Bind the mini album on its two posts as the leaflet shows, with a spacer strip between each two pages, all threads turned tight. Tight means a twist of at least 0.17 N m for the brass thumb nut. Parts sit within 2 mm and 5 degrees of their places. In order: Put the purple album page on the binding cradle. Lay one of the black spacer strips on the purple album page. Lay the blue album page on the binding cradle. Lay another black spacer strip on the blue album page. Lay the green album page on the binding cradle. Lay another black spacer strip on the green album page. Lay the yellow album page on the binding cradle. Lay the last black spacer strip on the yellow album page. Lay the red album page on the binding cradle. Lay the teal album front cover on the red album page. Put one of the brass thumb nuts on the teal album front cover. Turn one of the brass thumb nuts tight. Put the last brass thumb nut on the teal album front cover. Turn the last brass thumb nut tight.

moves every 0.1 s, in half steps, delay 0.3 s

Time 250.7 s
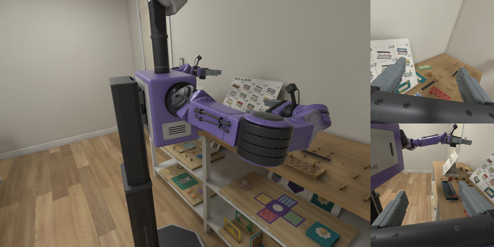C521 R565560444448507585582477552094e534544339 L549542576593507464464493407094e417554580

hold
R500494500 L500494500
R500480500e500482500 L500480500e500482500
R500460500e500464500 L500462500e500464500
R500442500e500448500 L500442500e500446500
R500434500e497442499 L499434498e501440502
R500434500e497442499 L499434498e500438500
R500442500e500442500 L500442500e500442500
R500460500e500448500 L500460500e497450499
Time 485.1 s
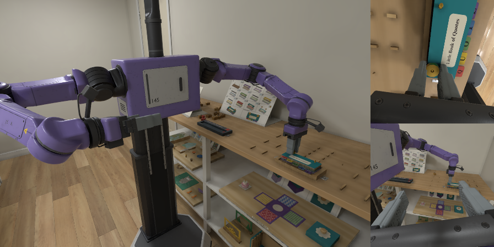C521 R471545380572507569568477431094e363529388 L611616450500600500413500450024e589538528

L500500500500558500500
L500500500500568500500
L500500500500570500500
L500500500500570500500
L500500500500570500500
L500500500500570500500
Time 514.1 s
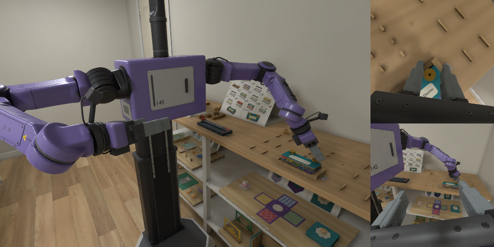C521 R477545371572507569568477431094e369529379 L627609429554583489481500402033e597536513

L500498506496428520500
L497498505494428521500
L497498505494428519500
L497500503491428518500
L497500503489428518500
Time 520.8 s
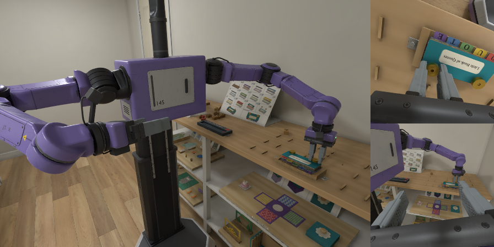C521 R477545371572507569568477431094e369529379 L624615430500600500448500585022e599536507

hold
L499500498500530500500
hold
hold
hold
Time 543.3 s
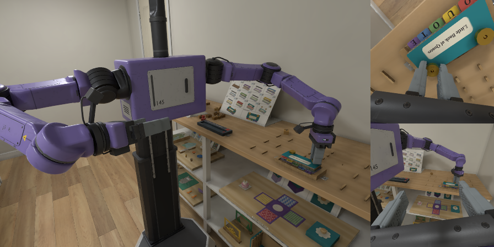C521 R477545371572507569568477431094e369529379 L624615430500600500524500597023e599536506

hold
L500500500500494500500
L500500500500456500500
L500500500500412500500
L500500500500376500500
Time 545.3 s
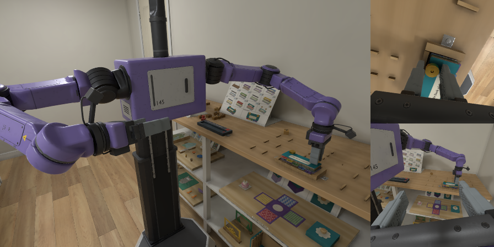C521 R477545371572507569568477431094e369529379 L624615430500600500438500421031e598539507

L500500500500346500500e498514501
L500500500500346500500
L500500500502348499500
L498500501502348499500
L498500501500346500500
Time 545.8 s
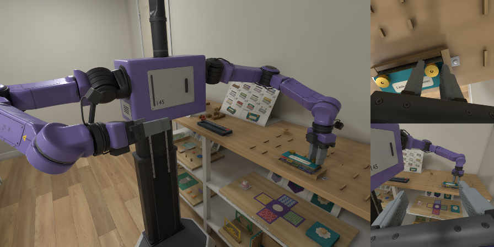C521 R477545371572507569568477431094e369529379 L624615430500600500533500406031e598541507

L500500500500346500500
L500500500500346500500
L501500502500354500500
L500500500500390500500
hold
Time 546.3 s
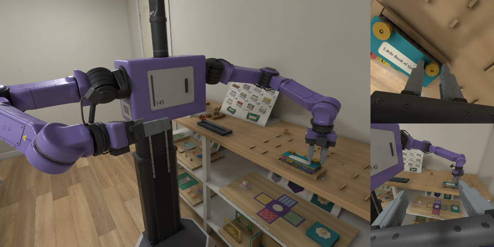C521 R477545371572507569568477431094e369529379 L624615430500600500597500476031e598542507

hold
L500500500500490500469
hold
hold
hold
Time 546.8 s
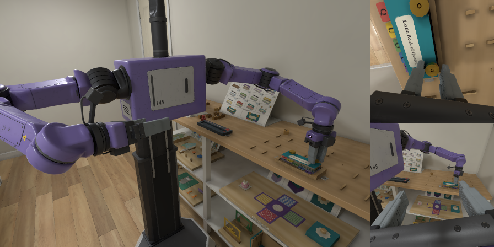C521 R477545371572507569568477431094e369529379 L624615430500600500597500524024e598542507

L500500500500508500500
L500500500500544500500e499504503
L500500500500588500500
L500500500500624500500
L501500502500642500500
L501500502500650500500
L501500502500652500500
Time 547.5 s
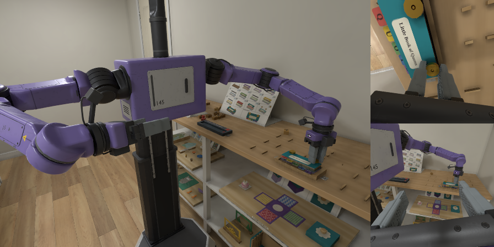C521 R477545371572507569568477431094e369529379 L624615430500600500600500500024e598542507

L500500500500654500500
L500500500500654500500e501496497
L502500499500654500500
L502500499500654500500
L502500499500654500500
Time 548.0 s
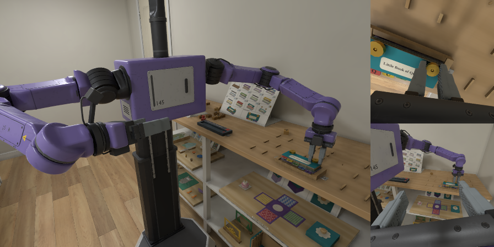C521 R477545371572507569568477431094e369529379 L624615430500600500557500418024e598540507

L502500499500654500500
L502502499500654500500
L501502497500646500500e500496500
L501502497500610500500
hold
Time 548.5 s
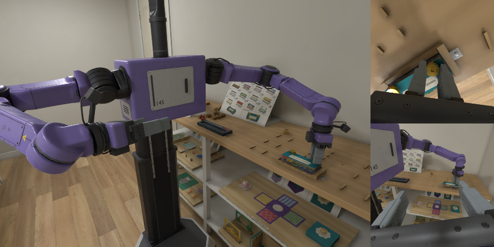C521 R477545371572507569568477431094e369529379 L624615430500600500461500408024e598539507

hold
hold
hold
hold
L501500497500520500500
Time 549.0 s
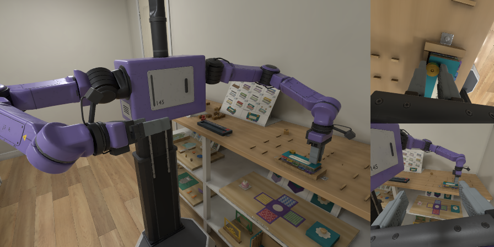C521 R477545371572507569568477431094e369529379 L624615430500600500417500444024e598539507

L501500497500542500500
L501500497500558500500
L501500497500566500500
L501502497497570499500
L501500496498570501500
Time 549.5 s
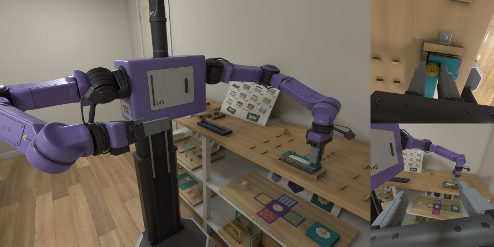C521 R477545371572507569568477431094e369529379 L624615430500600501411500454024e598538507

L501500496500570500500
L501500496500570500500
L499500496500572500500
L499500496498572501500e499504503
L499500496498572501500
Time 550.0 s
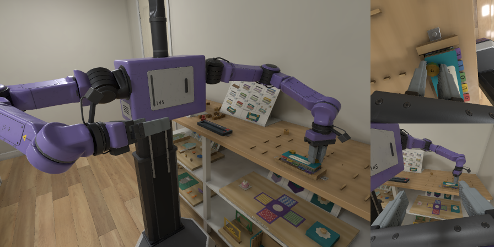C521 R477545371572507569568477431094e369529379 L624615430500600501400500497024e598538506

L499500496498570501500
L499500496500570500500
L499500496500570500500
L499500498500572500500
L499500498500572500500
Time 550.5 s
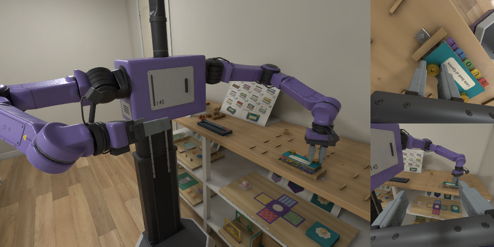C521 R477545371572507569568477431094e369529379 L624615430500600500409500542024e598538507

L499500498500572500500
L499500498500570500500
L499500498501558502500
L499500498501546502500
L499500498500534500500
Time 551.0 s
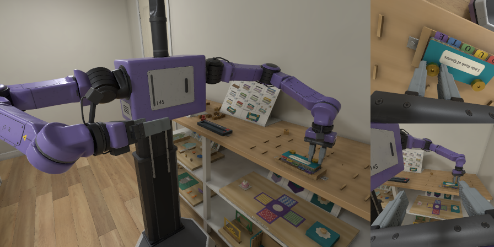C521 R477545371572507569568477431094e369529379 L624615430501600500437500578024e598537506

L500500500498528501500
L502500499498524501500
L502500499500526500500
L502500499500536500500
L501500497500550500500
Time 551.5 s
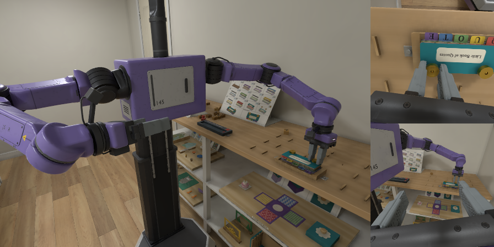C521 R477545371572507569568477431094e369529379 L624615430500600500461500592024e599536506

L499500498500562500500
L499500498500568500500
L499500498500570500500
L500500500500568500500e500502500
L500500500500552500500
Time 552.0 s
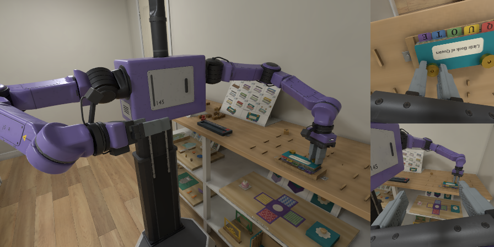C521 R477545371572507569568477431094e369529379 L624615430500600500488500599023e599536506

L500500500500498500500
hold
hold
hold
hold
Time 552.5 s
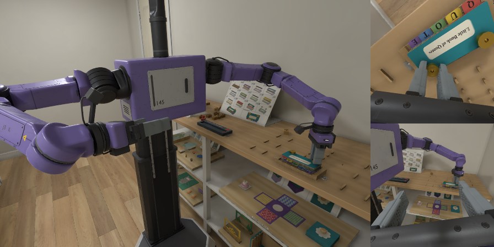C521 R477545371572507569568477431094e369529379 L624615430500600500517500599023e599536506

L500500500500496500510
hold
hold
L500500500
hold
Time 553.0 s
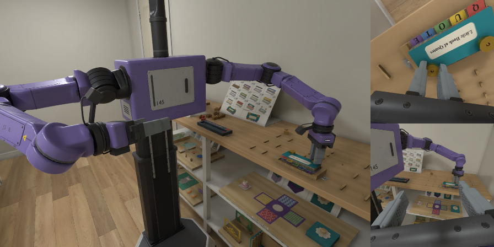C521 R477545371572507569568477431094e369529379 L624615430500600500510500600033e599536506

L500484500
L500460500
L500428500
L498400501500500500538
L489388506499500498500
L479388513498500494500
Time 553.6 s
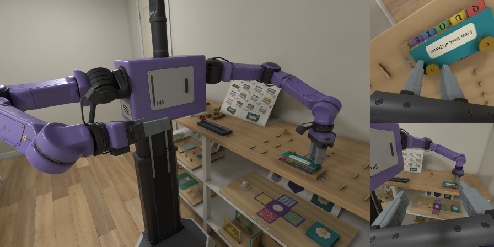C521 R477545371572507569568477431094e369529379 L624613430500600500509500600032e599535507

L472410518489500480500
L469438521479500463500
L467466521470500447500
L467482521463500438500
L466490519460500437500
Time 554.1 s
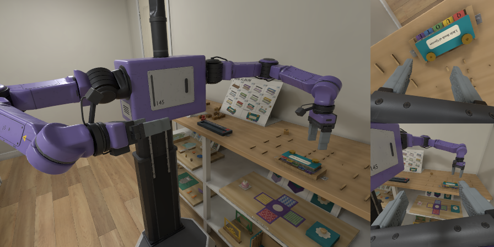C521 R477545371572507569568477431094e369529379 L622594432505600498509502600070e597530516

L466494518462502441500
L470498512469502457500
L478498505481502473500
hold
hold
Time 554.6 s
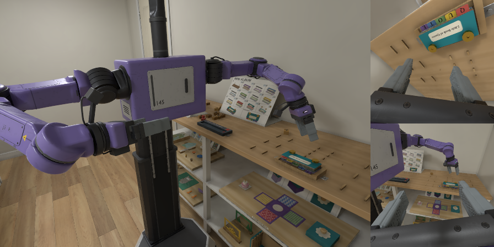C521 R477545371572507569568477431094e369529379 L616591436542587476513520597070e588530533

hold
hold
hold
hold
hold
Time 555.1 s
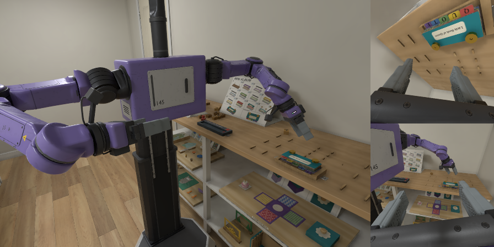C521 R477545371572507569568477431094e369529379 L614590436549582471516525596070e587530535

hold
hold
hold
hold
hold
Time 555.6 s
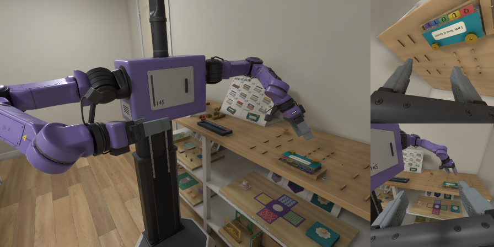C521 R477545371572507569568477431094e369529379 L614590436549582471516525596070e587530535

hold
hold
hold
hold
hold
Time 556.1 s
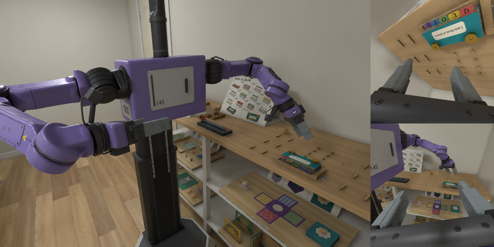C521 R477545371572507569568477431094e369529379 L614590436549582471516525596070e587530535

done
